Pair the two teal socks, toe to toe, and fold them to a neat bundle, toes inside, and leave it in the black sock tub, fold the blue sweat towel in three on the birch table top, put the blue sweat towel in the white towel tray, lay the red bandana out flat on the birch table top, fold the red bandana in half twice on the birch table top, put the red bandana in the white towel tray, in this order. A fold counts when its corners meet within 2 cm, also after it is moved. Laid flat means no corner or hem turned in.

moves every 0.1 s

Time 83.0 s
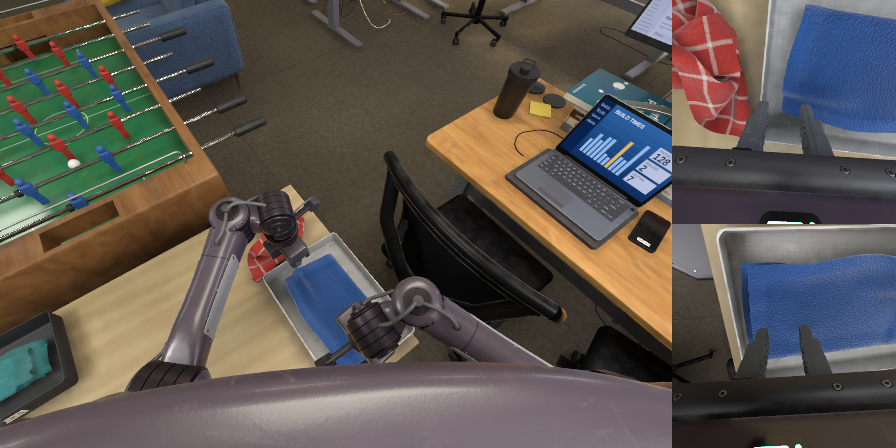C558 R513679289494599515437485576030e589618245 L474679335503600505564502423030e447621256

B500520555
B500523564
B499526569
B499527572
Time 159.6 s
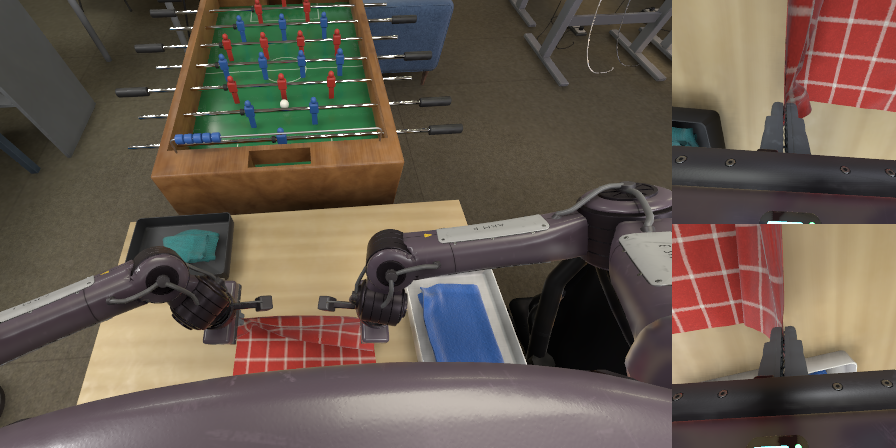C558 R519678298499599515498485599002e589585300 L450678297500599515502515401002e385588251

R502504464507500500500e494512495 L500504472507500501500
R502503455508500500500e490517494 L500503460508500500500
R501502458507500500500e488520492 L500502459507500500500
R501503463506500500500e487522490 L500502463506500500500
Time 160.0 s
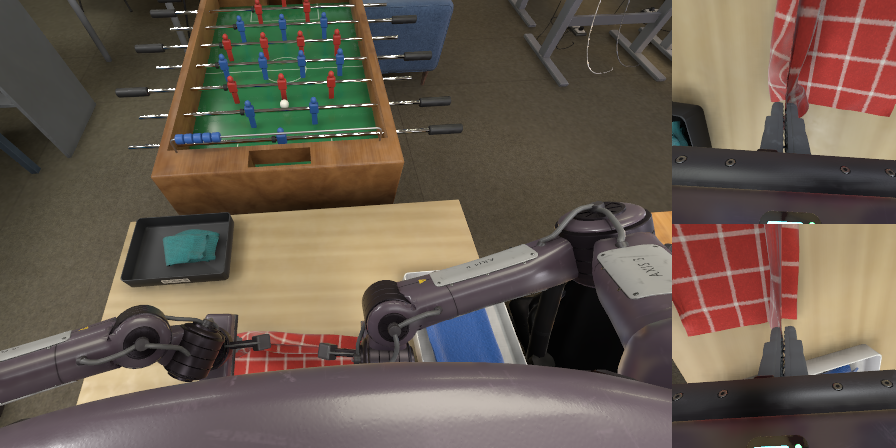C558 R519679282499597526498474597002e586592298 L450680284500597525502525403002e379583242

R502506468505500499500e487523487 L501505466506500500500
R502514470504500500500e486517489 L501513468505500501500
R501523471504500500500e481511498 L499522469504500501500
R501530473503500500500e472505506 L499529472503500501500
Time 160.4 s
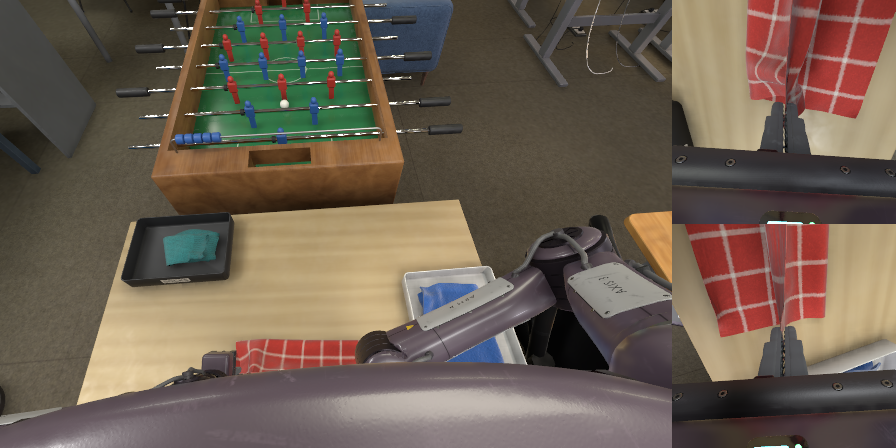C558 R520686269500595532498468595002e579600294 L450686271500595532502532405002e378582237

R501533476502500500500e466502509 L499532476503500501500
R502530481e468502506 L500530480
R502525485 L500525483501500500500
R502517489500500500500 L500516488
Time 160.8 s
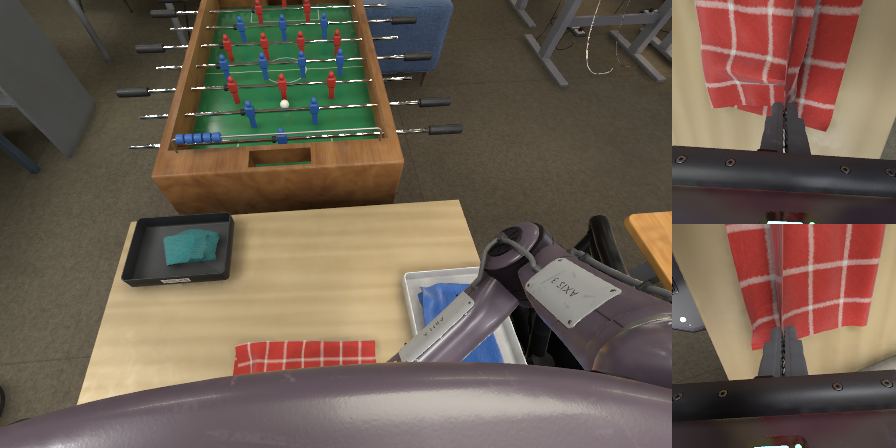C558 R520699260499594534498466594002e566601296 L450699262500594534502534406002e383591237

R502509492 L501508491
R502504496 L501503496
hold
R501500500
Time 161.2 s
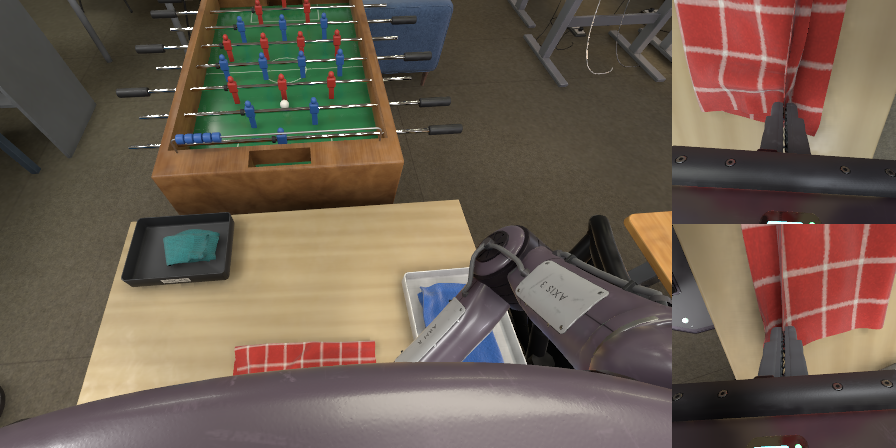C558 R520701258499594534498466594002e564602296 L450701260500594534502534406002e384592236

hold
hold
hold
R501494501 L500494500
R501487504 L499488502
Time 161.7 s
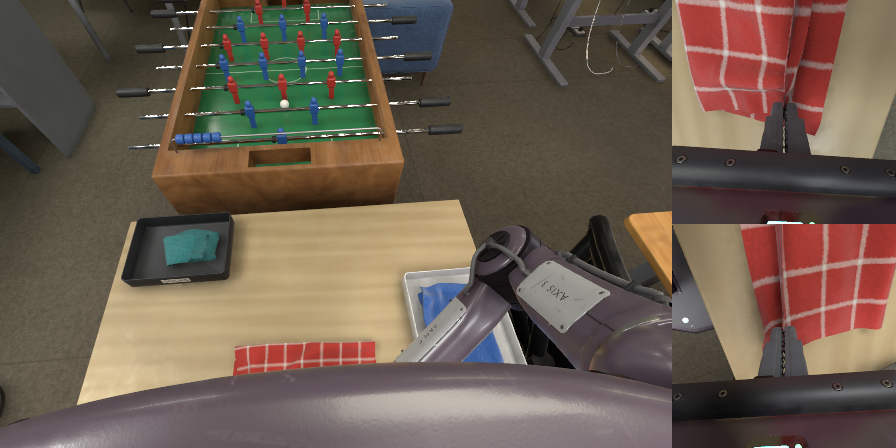C558 R520700259499594534498466594002e565602296 L450700260500594534502534406002e384592236

R501479507 L499481505
R500471511500500500500 L500474508
R500467517499500500500 L500470514499500500500
R501466523498500500500 L500469519497500500500
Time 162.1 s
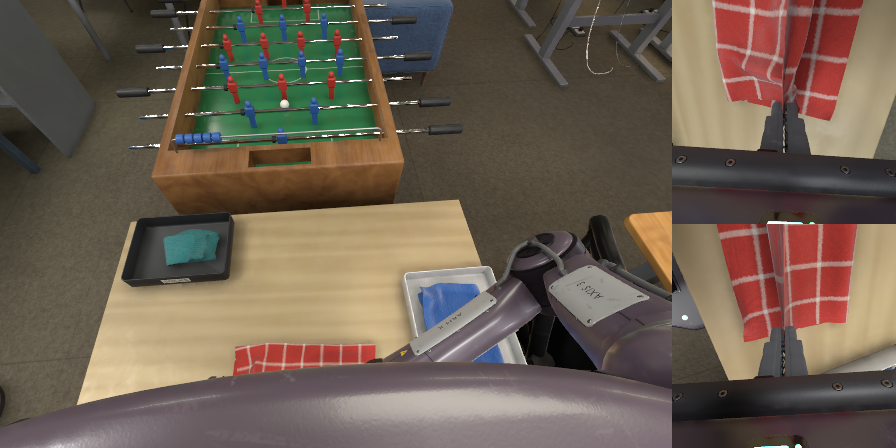C558 R520689264499594533498467594002e578602293 L450690264500594534502534406002e380585236

R501469527497501500500 L500472523496500500500
R501473529497501500500e529512468 L501476524496500500500
R501479530497500500500e519510473 L501481525496500500500
R502486529496500500500e508495498 L500487524495500501500
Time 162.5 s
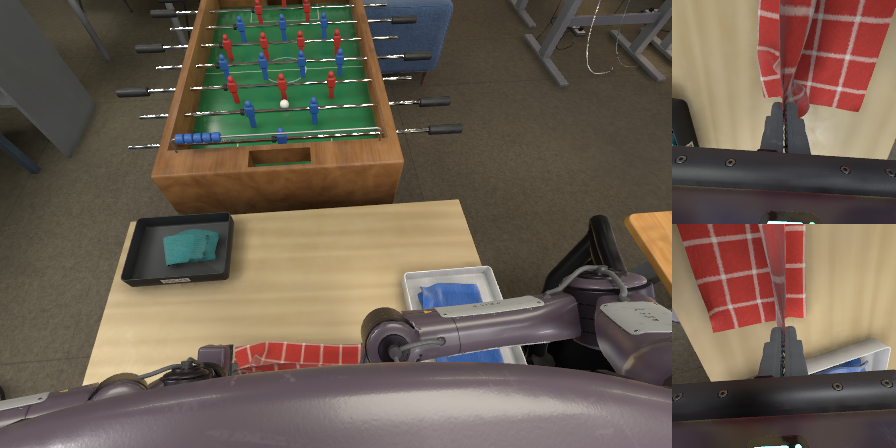C558 R519676276499596527498473596002e591605281 L450679275500596528502528404002e377578238

R501490528495500499500e498479527 L499491525495500501500
R500491532495500499500e496470537 L498493528494500500500
R500493539493500499500e499464536 L499494533492500500500
R501497543492500500500e501462531 L499496537492500501500
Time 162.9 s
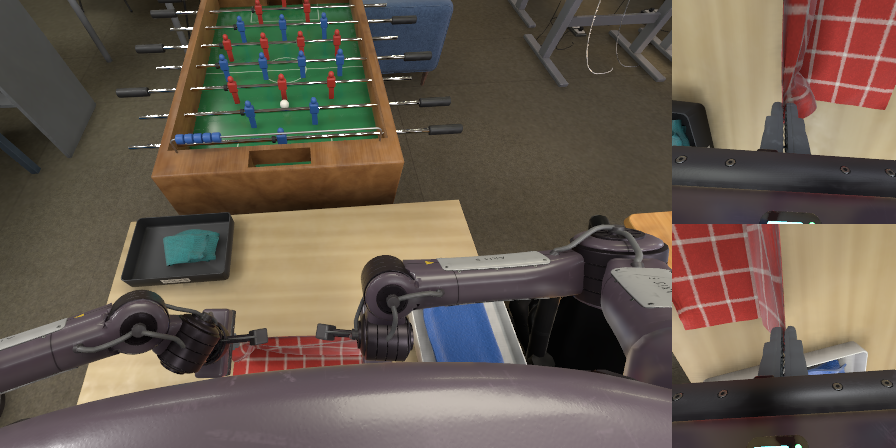C558 R519673291500598519498481598002e591593294 L450676288501598520502520402002e381584246

R501504544493500500500e500472520 L499503538492500501500
R501511542493500500500e498486510 L499509536492500501500
R500515540493500500500e494496506 L499512535493500501500
R500515536494500500500e491499506 L500512531494500500500
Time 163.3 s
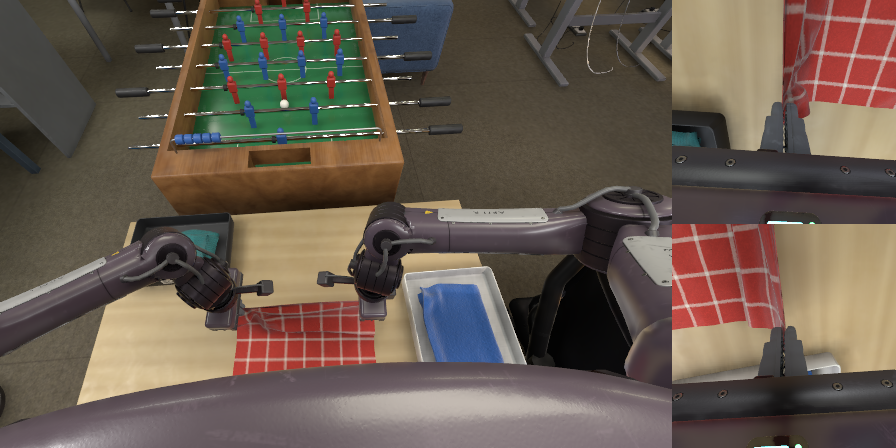C558 R519677310500600508498492600002e589585300 L449679305500600508502508400002e389591258

R501511526496500500500e491499505 L500509522496500500500
R501507516498500500500 L499505513498500501500
R501503506
L500500499
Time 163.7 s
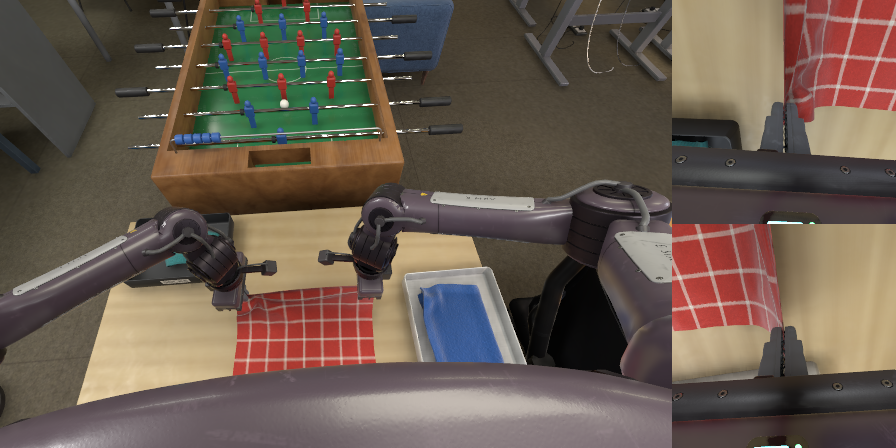C558 R518680318500600503498497600002e587585301 L449682312500600504502504400002e393593263

hold
hold
R501506502 L500505504499500500500
R501513506499500500500 L500511510
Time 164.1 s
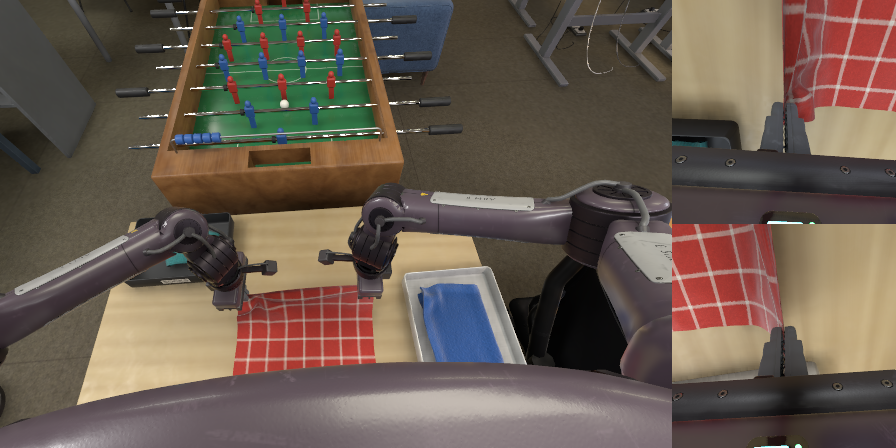C558 R518681319500600504498496600002e586586301 L449683313500600503502503400002e394594264

R501521510498500500500 L499519517498500500500
R501527513497500499500 L499525522498500500500
R501530512497500499500 L500528522498500501500
R501528510498500500500 L500527519498501501528
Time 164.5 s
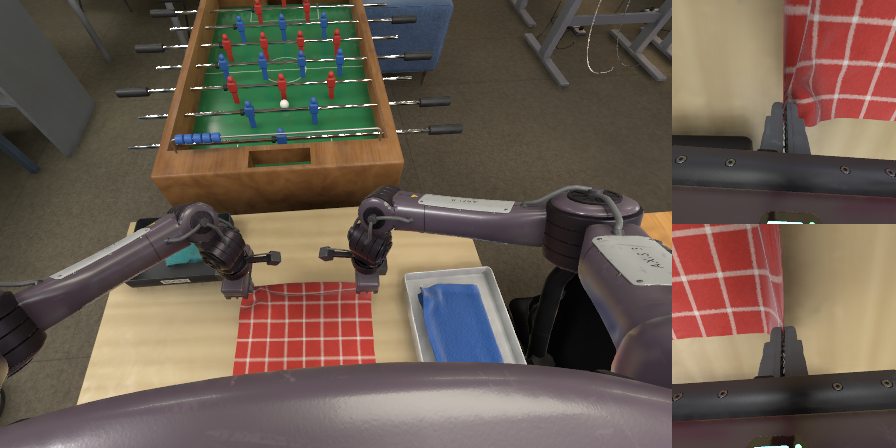C558 R518692324500600499498501600002e581589301 L449693322500600500503500400002e402597269

R501524507498500500500 L499524515498501500500
R501519503 L499519510498500500500
R501512500499500500500 L500512507
R501506499 L500505506
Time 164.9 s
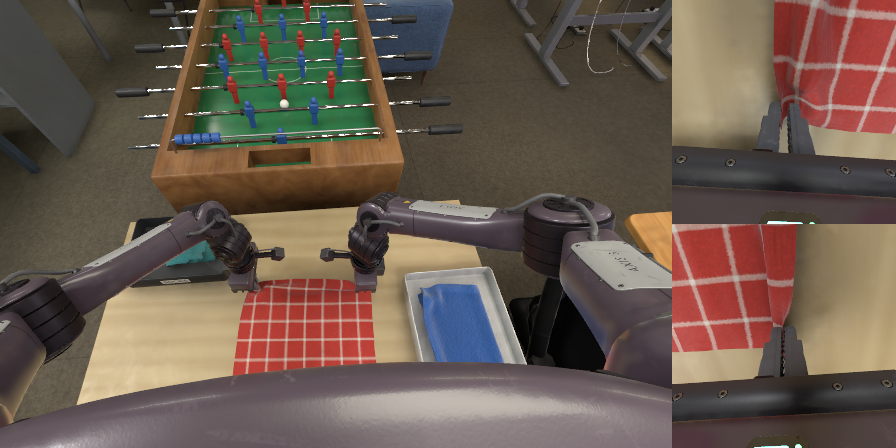C558 R519700327500600497498503600002e576592300 L448702327500600497502497400014e409600274

R500502499 L501500505
L501496504
L502488504
L503482503
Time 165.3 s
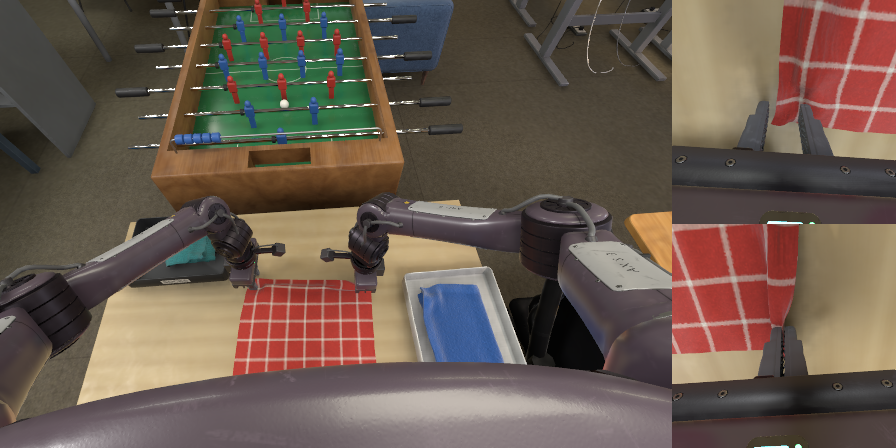C558 R518701327500600497498503600002e576592300 L449700330500600497502497400030e410599276

L502482502
L502485501
L501491500
hold
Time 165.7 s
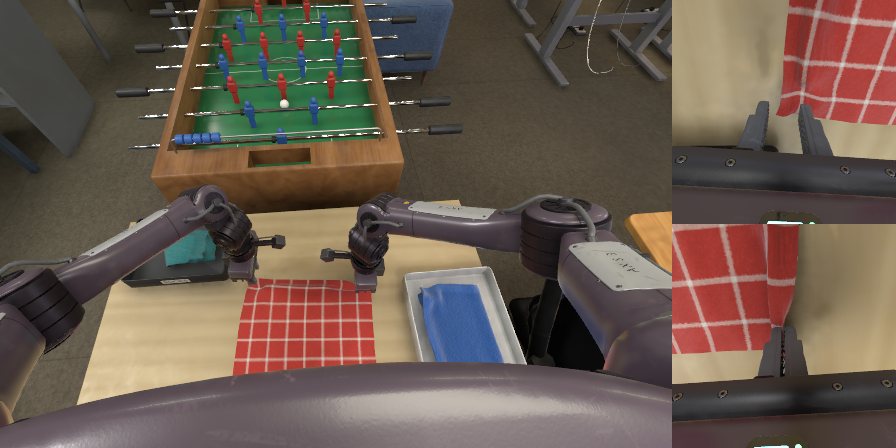C558 R518701327500600497498503600002e575592300 L449694331500600497502497400030e408597276

hold
L501505498
L502510498
L502516497
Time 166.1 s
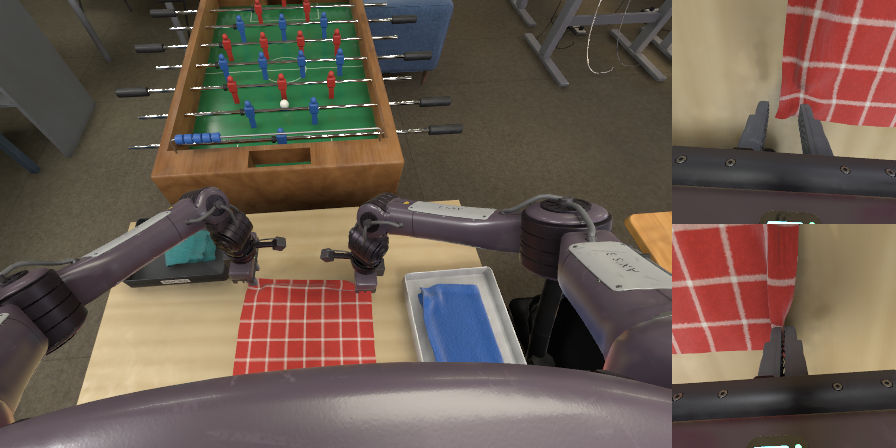C558 R518701327500600497498503600002e576592300 L449697330500600497502497400030e409598276

L502518498
L501517498
L500512498
L500507498
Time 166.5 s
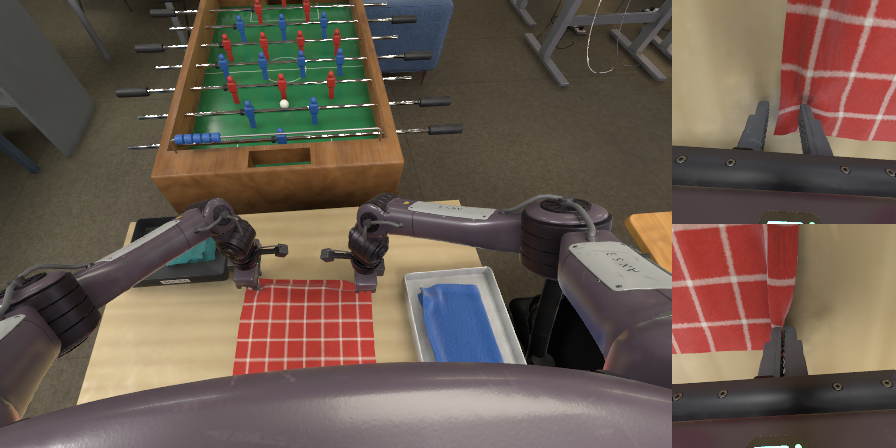C558 R518701327500600497498503600002e575592300 L450704330500600497502497400030e412600276

L501502499500500500494
R500500499 L501502498
L501502496500500500489
L501502495
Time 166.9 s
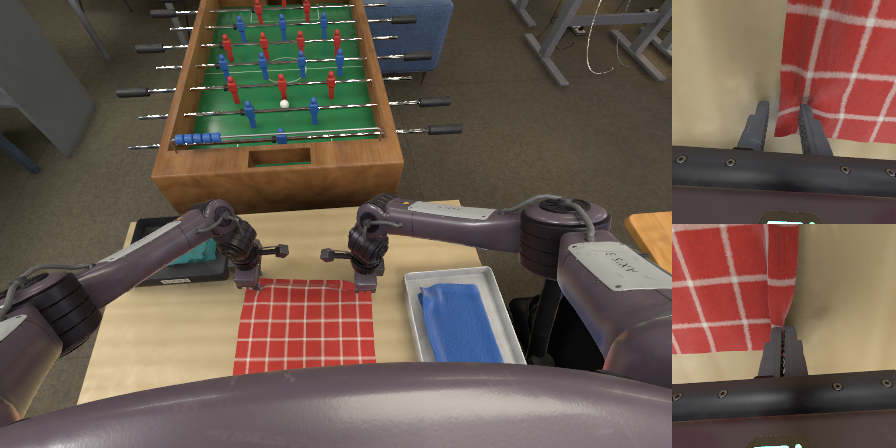C558 R518701327500600497498503600002e575592301 L450704330500600497502497400029e412600276

L501502493499500500483
L500502494
L500503494500500500494
L500503493500500500494
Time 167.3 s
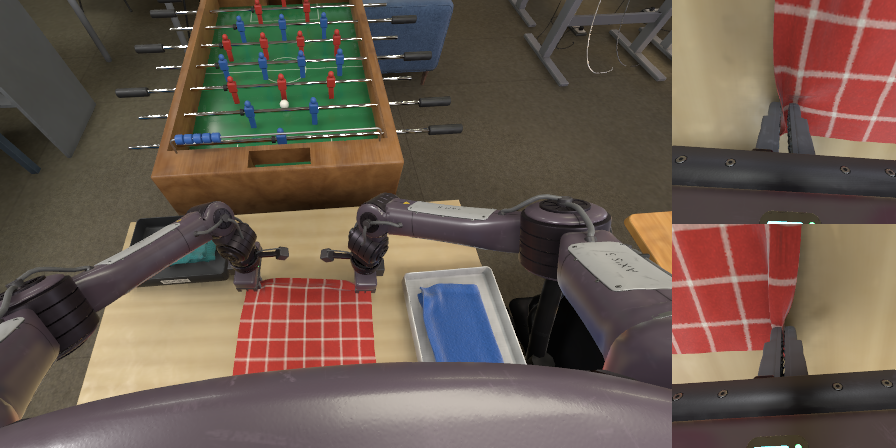C558 R518701327500600497498503600002e575592301 L450704328500600497502497400006e411601275

L500503493
hold
L500502495
R501497499 L499500495e498498502
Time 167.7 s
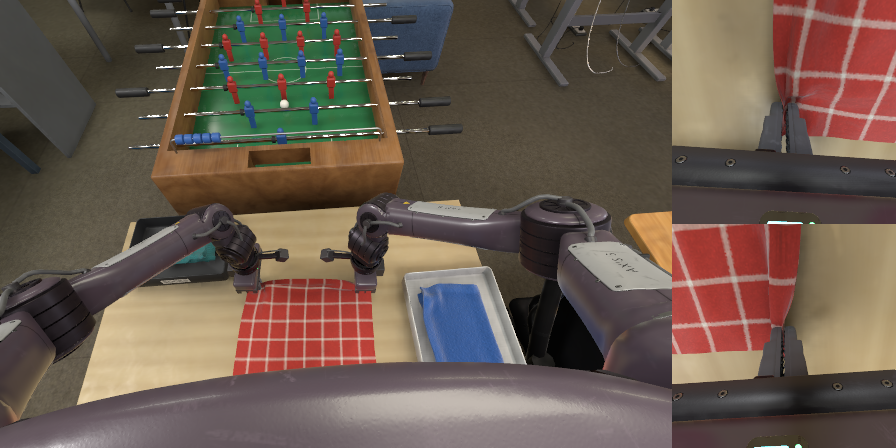C558 R518701327500600497498503600002e575592301 L450704327500600497502497400004e411601275

R501495498 L498495494500500500495e495496501
R500489495501500500500 L497485492501500500500
R500482491502500500500 L497474489502500500500
R501475485503500500500 L497467482503500500500
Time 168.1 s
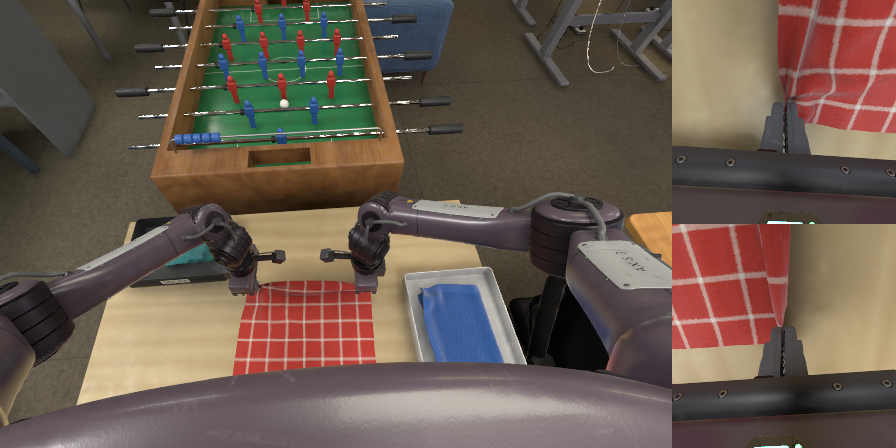C559 R518696325500600498498502600002e579591300 L449698324500600498502498400001e405598272

R501470479504500500500e517489501 L498463477504500500500
R501467472504500500500 L499463471504500500500
R502469468504500500500 L500466468504500501500
R502476474503500499500 L500475473503500501500
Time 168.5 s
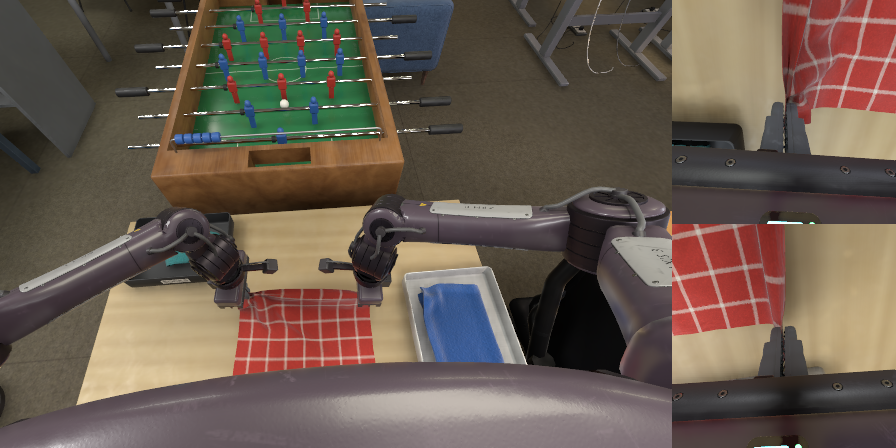C558 R519682314499600505498495600002e588587299 L449682312500600505502505400001e393593263

R501485482502500499500 L500484481502500500500
R501493491 L500492491
R501498497 L500498497
hold
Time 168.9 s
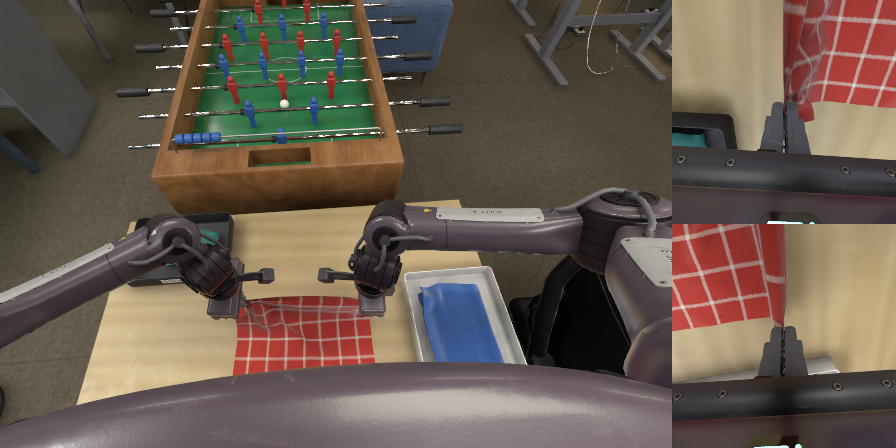C558 R519678310500600507498493600002e589586299 L449678308500600507502507400001e390591260

hold
hold
hold
hold
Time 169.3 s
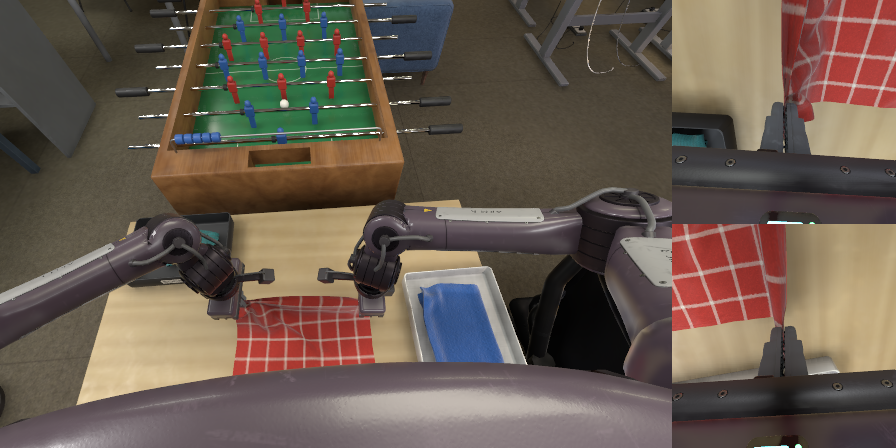C558 R519678309500600507498493600002e589586299 L449678308500600507502507400001e390591260

R501497491502500500500 L500499492502500500500
R501494481504500500500 L500498482504500500500
R501492467507500500500 L500497469507500501500
R501490457509500500500 L500497459510501501500
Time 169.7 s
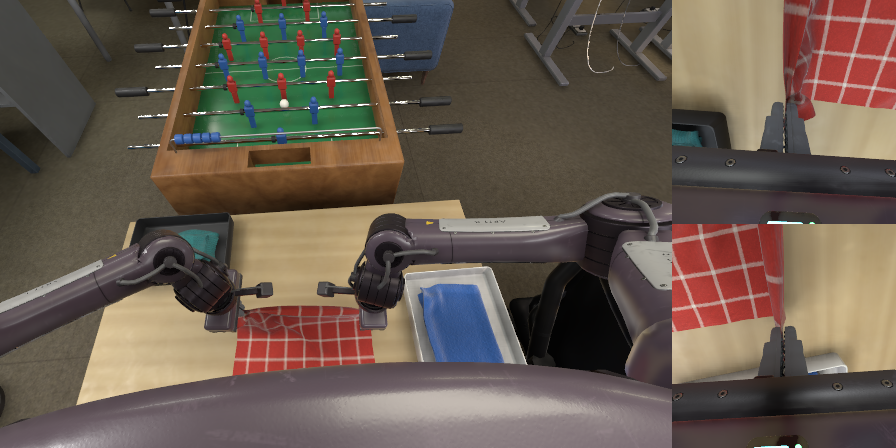C558 R519676301500599513498487599002e591587297 L449678300500599512502512401001e386589253

R501493456510500500500 L501499458510501500500
R501498459509500500500e488512497 L501502462509500500500
R500502463508500500500e480510503 L501505467509500500500
R501506468507500500500e478512501 L501507472508500500500
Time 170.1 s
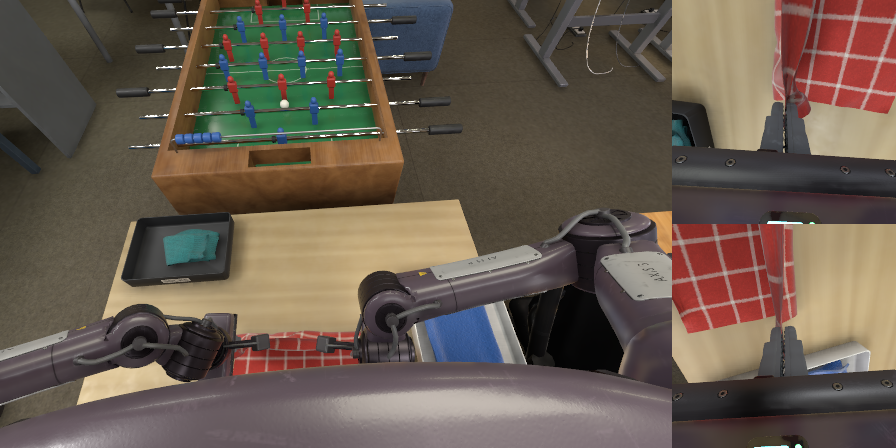C558 R519675284499596527498473596002e586593297 L450679284500597526501526403001e379582241

R501509471506500499500e480520494 L500509475507500500500
R501516471505500500500e487522486 L500514476506500500500
R501527471505500500500e489514492 L500522476505500500500
R502535472504500500500e478503506 L500528478505500500500
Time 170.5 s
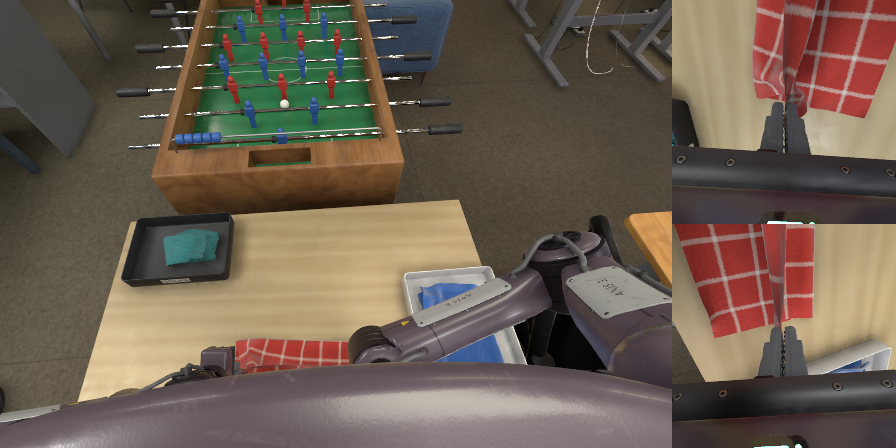C558 R519683271500594534498466594002e580601293 L450686273500594534502534406001e379582237

R502536475503500500500e465499514 L500530480504500501500
R501534480 L500528482503500501500
R501528483 L500524485
R502521486500500500500 L500518487
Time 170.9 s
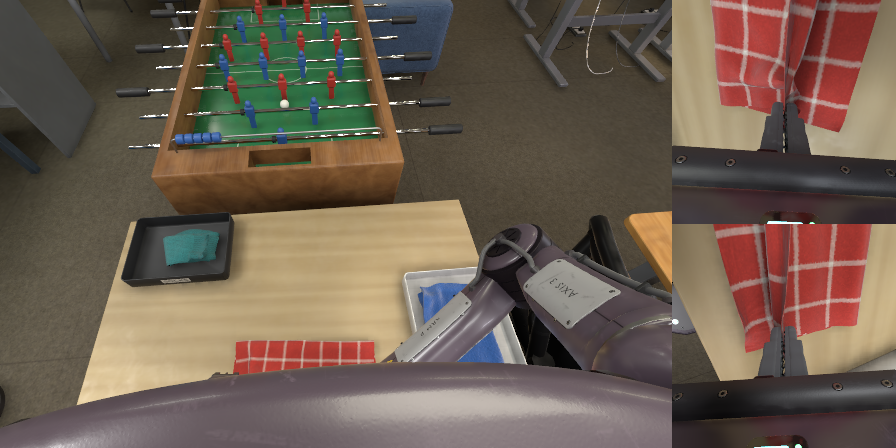C558 R519697262500593537498463593002e565602296 L450698266500593537501537407001e383591236

R502513490 L501511490
R502506494 L501505495
hold
R501500499
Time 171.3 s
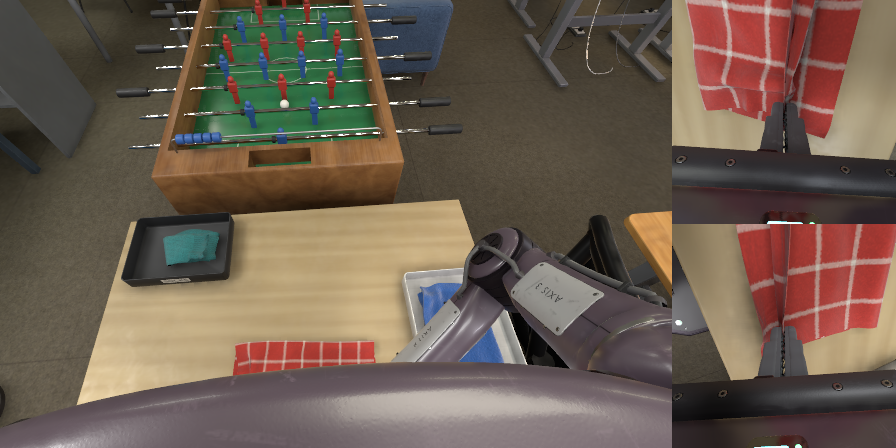C558 R520701259499593537498463593002e562603295 L450701263500593537501537407001e384593236

hold
hold
R501500499500500500518 L500499499501500500518
hold
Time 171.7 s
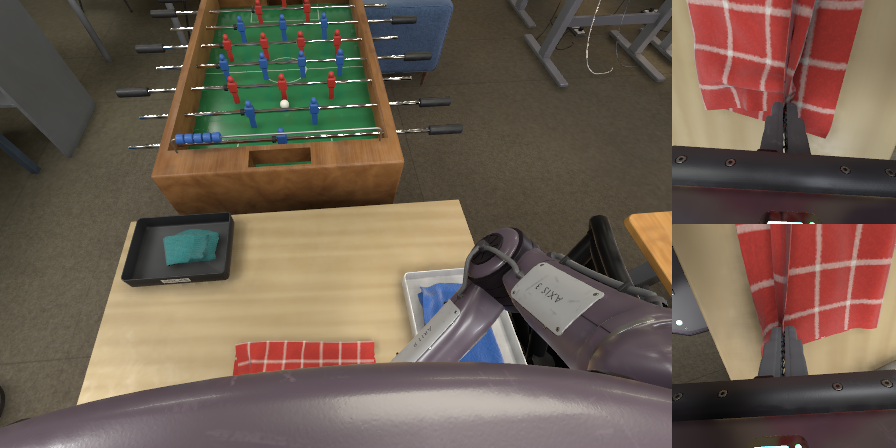C558 R520701259499593537498463593002e562603295 L450701263500593538501538407001e384593236

hold
hold
hold
hold
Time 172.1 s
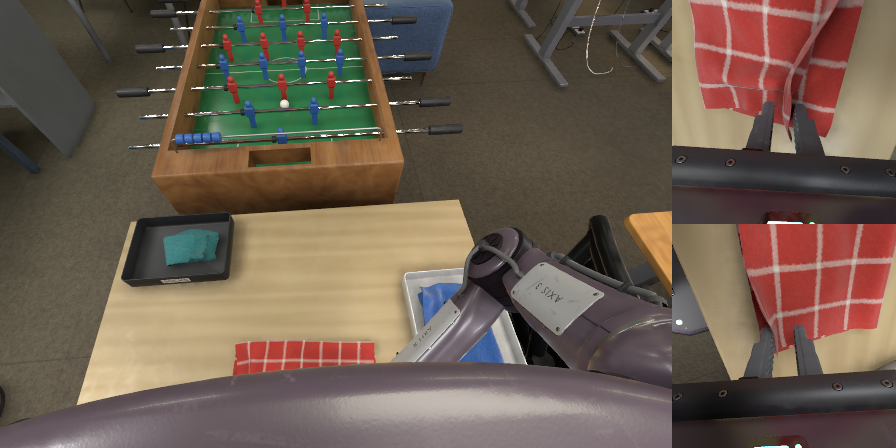C558 R520701259499593537498463593020e562603295 L449701263500593538501538407019e384593236

hold
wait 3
R501499499 L501499498
R501497497 L501498496
R501494494 L501496490
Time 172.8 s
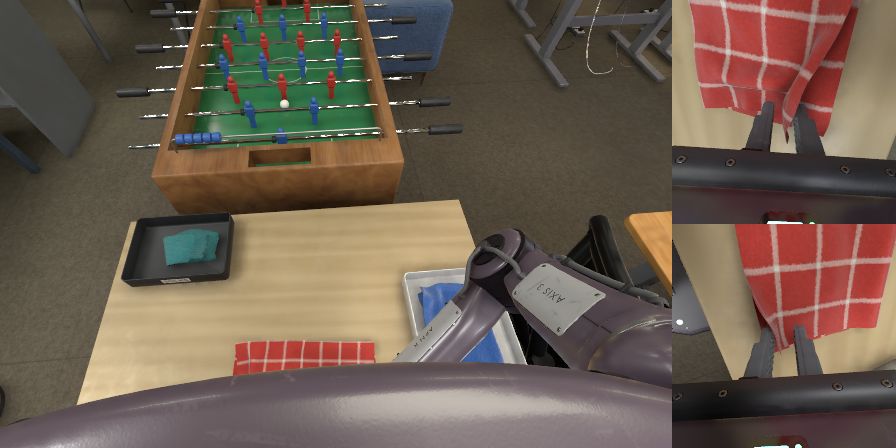C558 R520700259499593537498463593020e563603295 L450701262500592538501538408019e384593235

R501489490 L501492482
R501485488 L501488478e498498497
R501482489 L502483478
R501482492 L502480483
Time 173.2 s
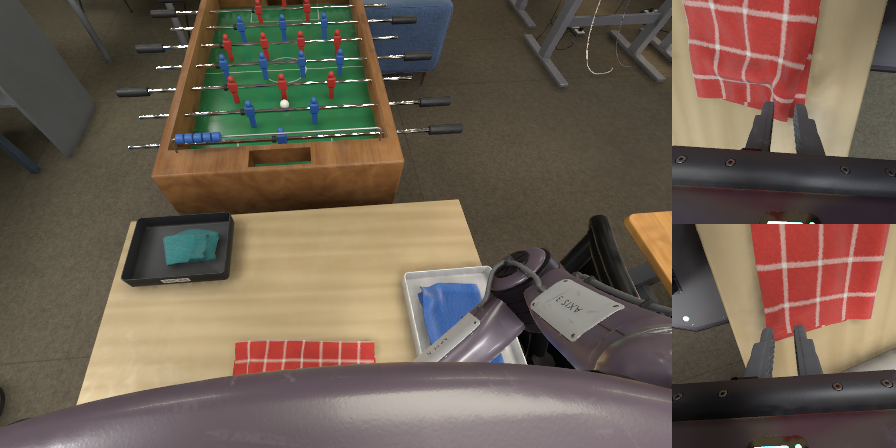C558 R520693254499593537498463593020e570607290 L450695253500593538501538407019e384591234

R501485496 L501482488
R501491499 L500487495
R500496500 L500493498
L501498499
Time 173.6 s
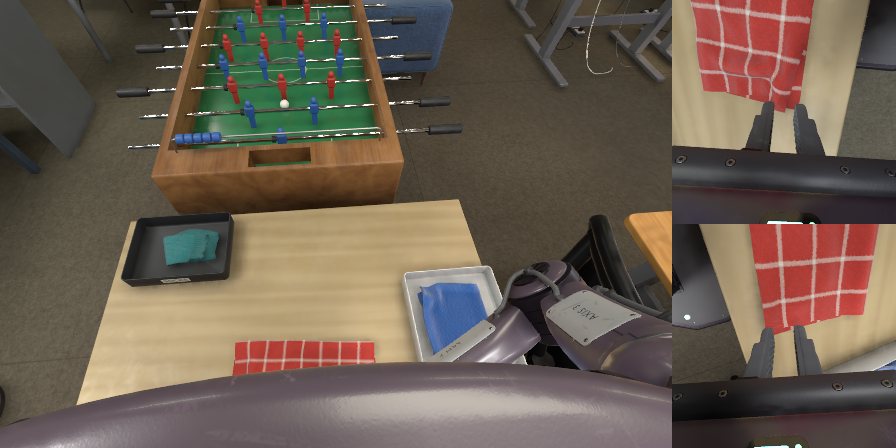C558 R520690254500593537498463593020e576608286 L450690251500593538501538407019e382590232

hold
hold
L501502505496500500491
L501505511492500500480
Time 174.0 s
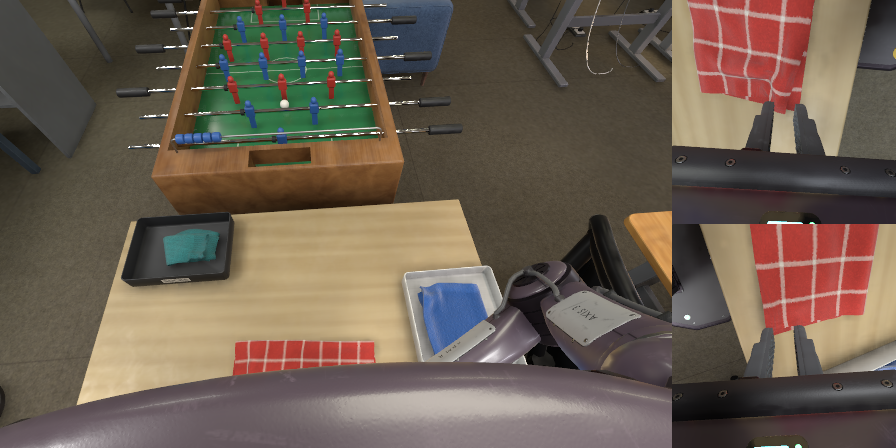C558 R520690254500593537498463593020e576609286 L450691253500594534501534406019e382589233

L499506516490500500500
L499506516489500500500
L498506516489500500500
L497506516489500500500
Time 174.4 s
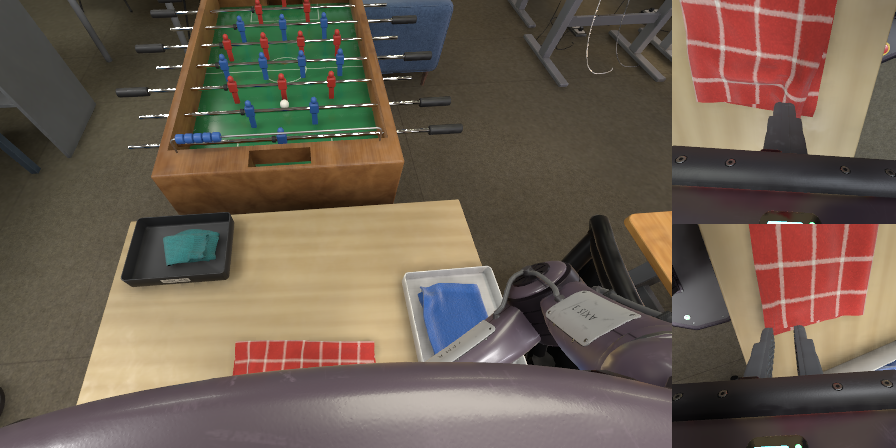C558 R520690254500593537498463593020e576608286 L449694260500598519501519402000e379584236

L496508517487500500500
L497511517486500500500
L497513514488500500500
L499515506493500500500
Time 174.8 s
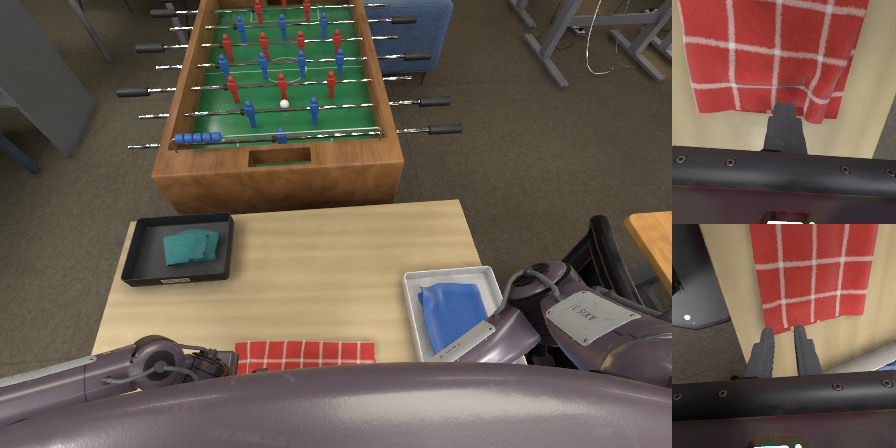C558 R520690254499593537498463593020e576609285 L447699267500600502502502400000e383589241

L500514496497500500500
L500509490
L500503487
L499501485
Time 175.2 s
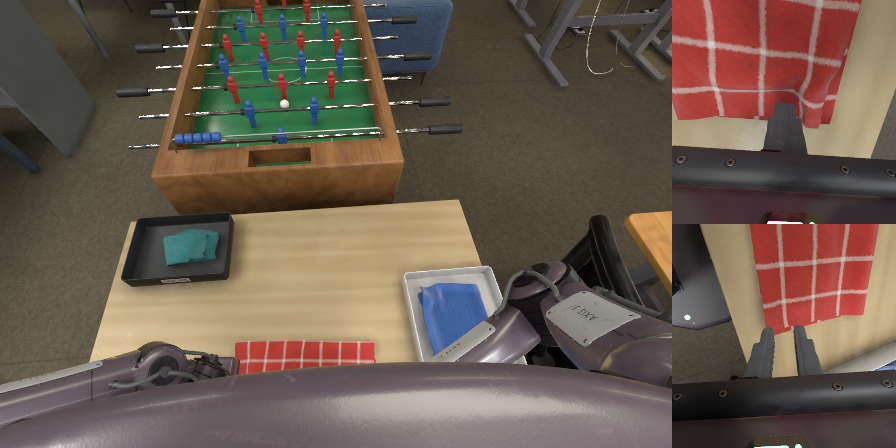C558 R520690254500593537498463593020e576609285 L447703263500600500502500400000e384591242

L499500485
L500499485
L500499484
L498500484
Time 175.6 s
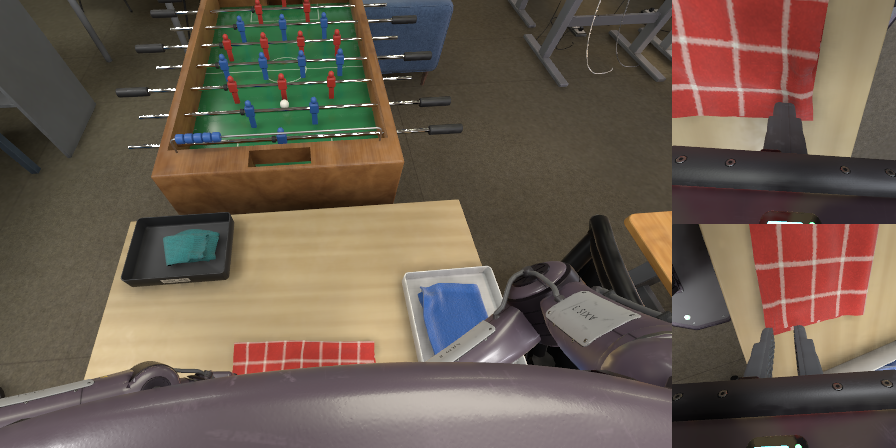C558 R520690254499593537498463593020e576609285 L446703257500600500502500400000e382589239

L498500484e497495499
L498500484
L498499485
L498498483
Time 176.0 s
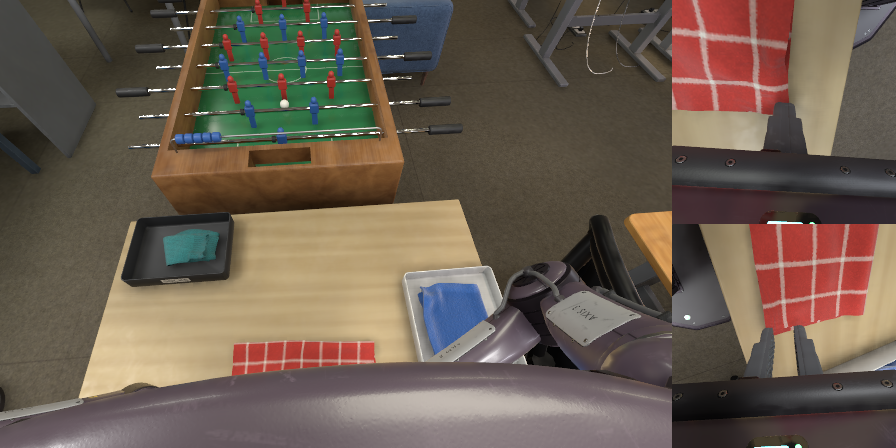C558 R520690254499593537498463593020e576609285 L445703250500600500502500400000e381587237

L499493486500500500513
L502485490
L506478498500500500528
L512475507
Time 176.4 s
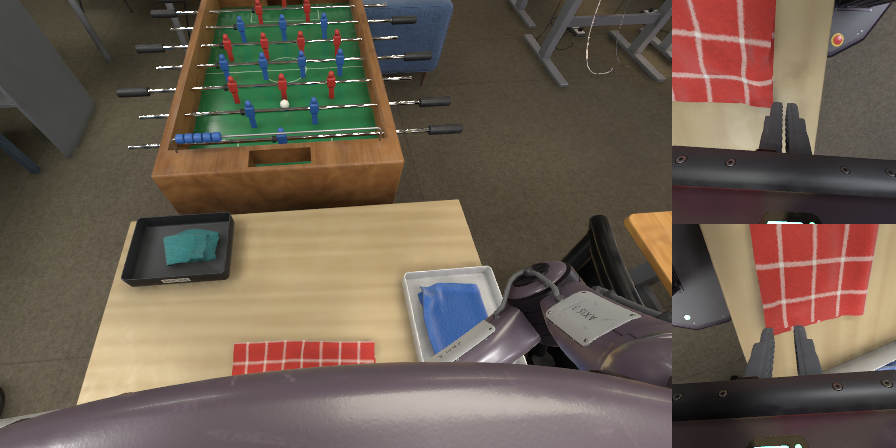C558 R520690254500593537498463593020e576609286 L446695248501600500502500400010e379583236

L513479511
L511485509
L507491505
L503496502
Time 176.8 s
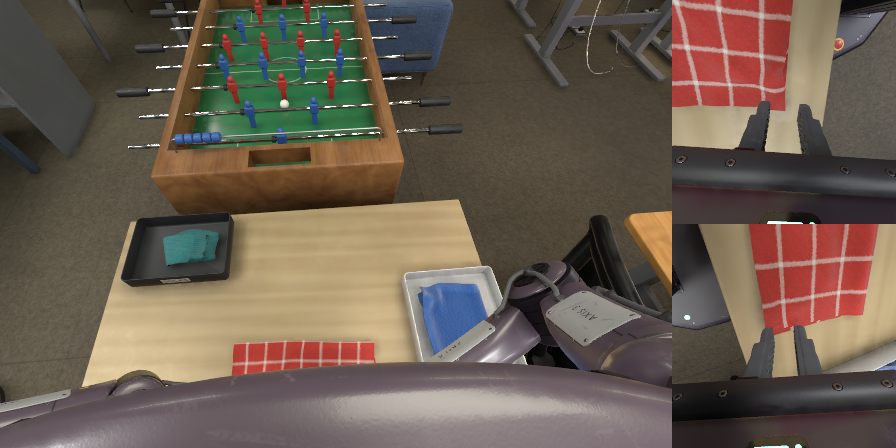C558 R520690254499593537498463593020e576609285 L450690251500600500502500400028e379584237

hold
hold
R500499508499500500540 L501499508500500500540
R498498519496500500540 L503499519500500500540
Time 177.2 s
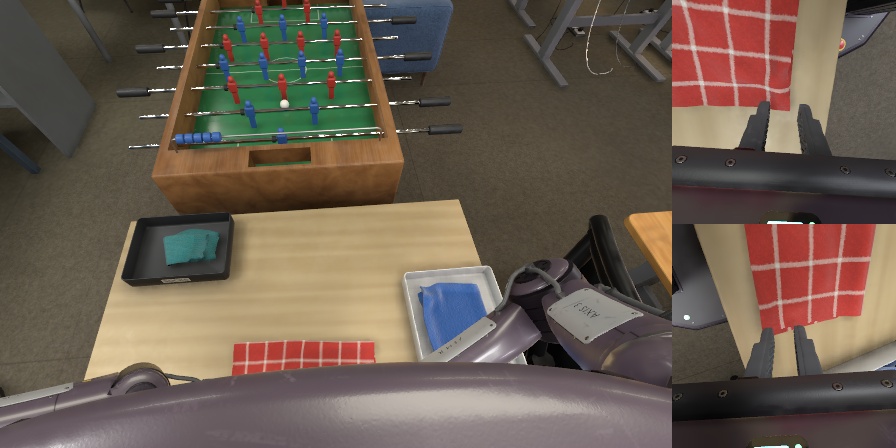C558 R519690257500593536498464593020e576608287 L450689254501600500502500400028e380585238

R495498533493500500540e500477526 L504499532500500501540
R493499544491500500540e499468533 L504499544500500501540
R492499549490500500540e503466531 L505499550500499500540
R492499550489500500540e507470523 L505499550500499500538
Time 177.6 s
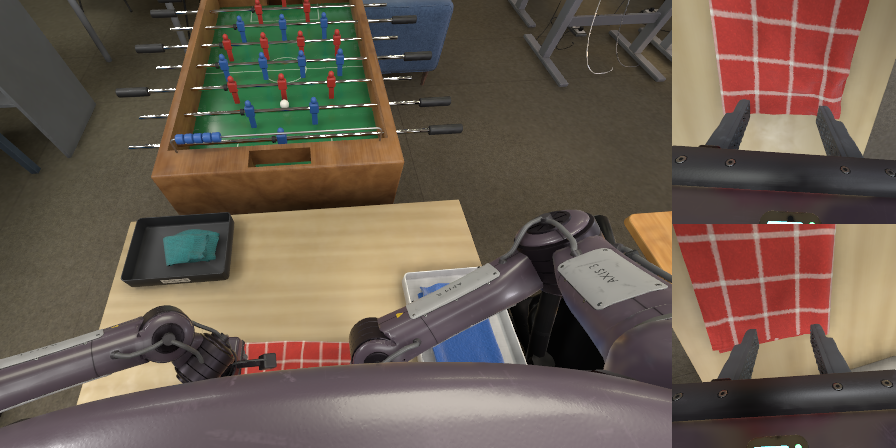C558 R516689275500597523498477597059e577596298 L452689273500600500502500400068e384591245

R492499549489500500539e506474517 L505499550
R492500549489500500500 L505500550
R492504547489499500500 L505504548
R492508544490500500500 L504508545
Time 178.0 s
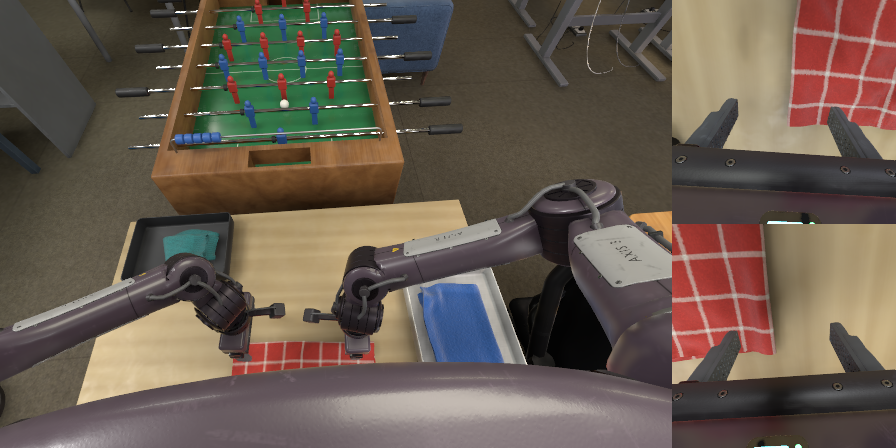C558 R511691297500600506497494600092e578587304 L453691295500600500503500400091e392596256

R494510533493500500500 L503509534
R497508521496500500500 L502508521
R498504508 L502504509
L501500501
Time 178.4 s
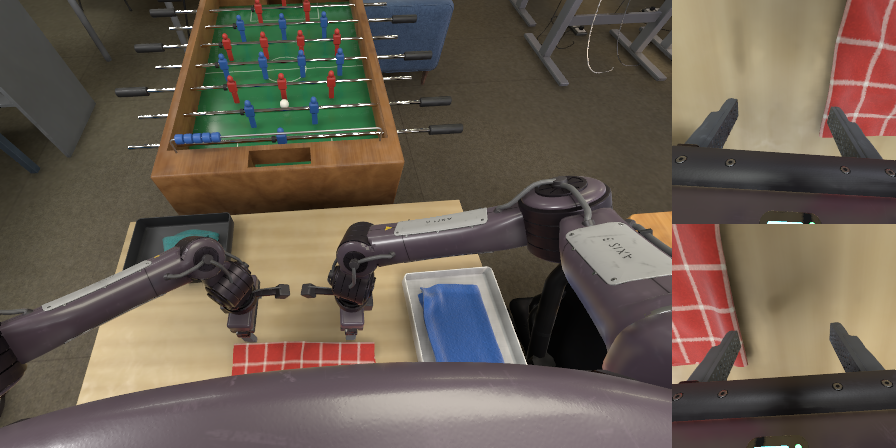C558 R510694305500600500497500600092e574587304 L454694303500600500502500400091e397599261

R501500498
R501500499500500500500
hold
hold
